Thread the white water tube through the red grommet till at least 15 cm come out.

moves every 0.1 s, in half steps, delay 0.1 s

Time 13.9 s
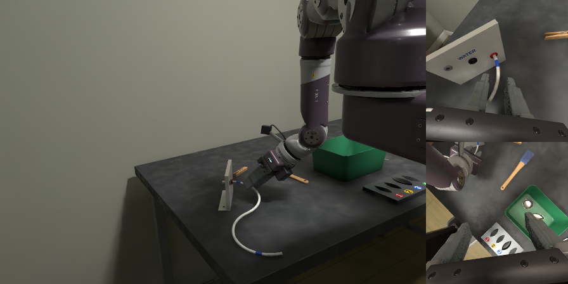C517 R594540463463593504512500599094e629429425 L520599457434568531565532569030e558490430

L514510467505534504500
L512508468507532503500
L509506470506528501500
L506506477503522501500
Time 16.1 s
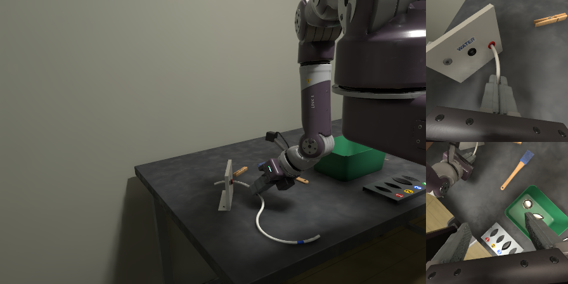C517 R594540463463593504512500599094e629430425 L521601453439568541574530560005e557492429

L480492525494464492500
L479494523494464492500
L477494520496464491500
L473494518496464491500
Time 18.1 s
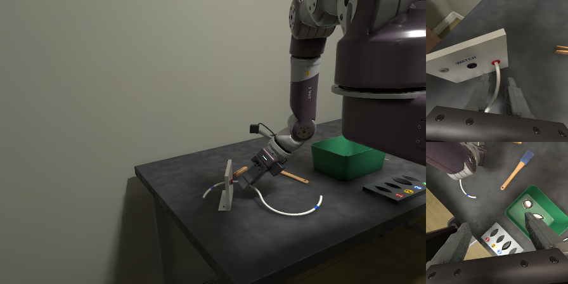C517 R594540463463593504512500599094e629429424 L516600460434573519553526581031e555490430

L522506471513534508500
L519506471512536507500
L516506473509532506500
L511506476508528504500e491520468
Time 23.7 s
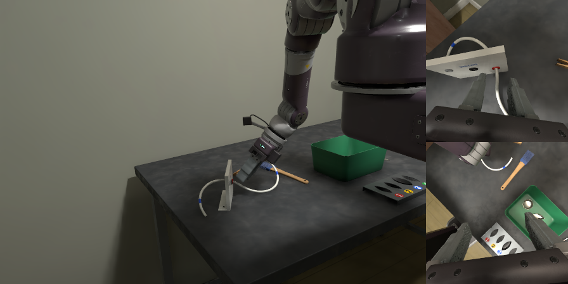C517 R594540463463593504512500599094e629429425 L516593462438579502537527589040e553487429

L515410497
L511414498498498501508
L508426497
L503450498
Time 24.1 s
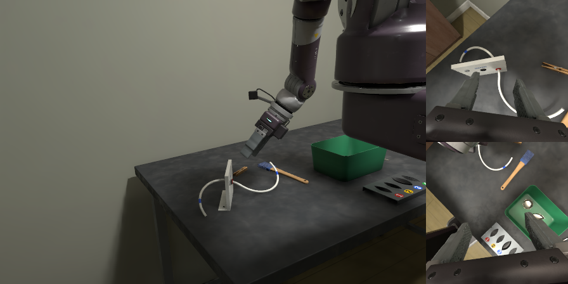C517 R594540463463593504512500599094e629429425 L520575463438578502537527589060e556470426

L501476497
hold
hold
hold
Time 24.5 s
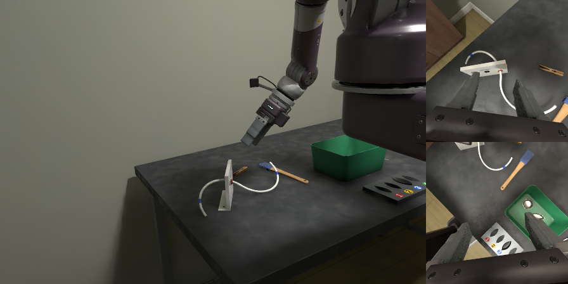C517 R594540463463593504512500599094e629429425 L520569463438578501537528589060e556465425

hold
hold
hold
hold
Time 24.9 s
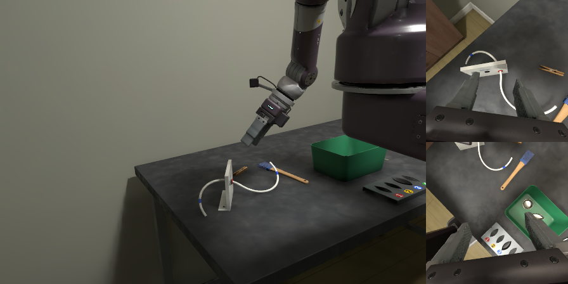C517 R594540463463593504512500599094e629429425 L520569463438578501536528589060e556465425

hold
hold
hold
hold
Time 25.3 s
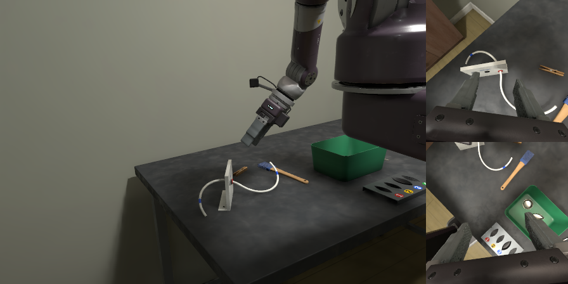C517 R594540463463593504512500599094e629429425 L520569463438578501536528589060e556465425

done
